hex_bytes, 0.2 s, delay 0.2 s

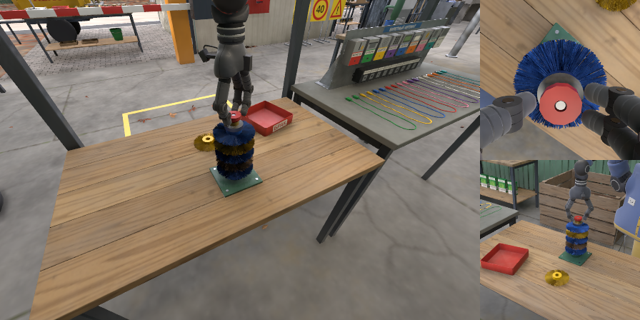R -19 274 491, 0 100 0, 46 0 89, 48, tips 0 -36 176, 15 34 178, -15 35 178. Camera 535, 0 68 73, 100 0 0

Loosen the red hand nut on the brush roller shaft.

80081680E808801CA1AF7800800800800800800800800800
